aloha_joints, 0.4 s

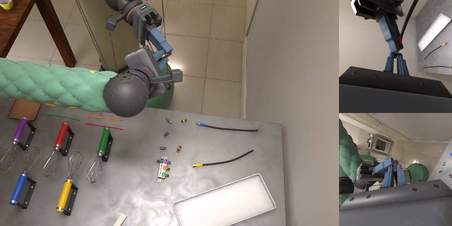R joints 61 62 -59 102 -39 88 -28, 675 -293 1220, -43 79 -44, 70 -2 -71, 11. L joints 109 -7 -117 113 -150 100 -142, 663 -266 1218, 98 -3 -21, -21 1 -98, 10. Torso joints 830. Camera 1066 -601 1814, -37 32 -87, 65 76 0
[1.909, -0.118, -2.040, 1.979, -2.615, 1.753, -2.478, 0.09, 1.069, 1.083, -1.025, 1.773, -0.686, 1.530, -0.483, 0.10, 0.830]

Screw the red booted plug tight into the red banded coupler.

[1.908, -0.120, -2.043, 1.978, -2.618, 1.756, -2.475, 0.00, 1.040, 1.015, -1.129, 1.632, -0.270, 1.677, -0.002, 0.07, 0.831]
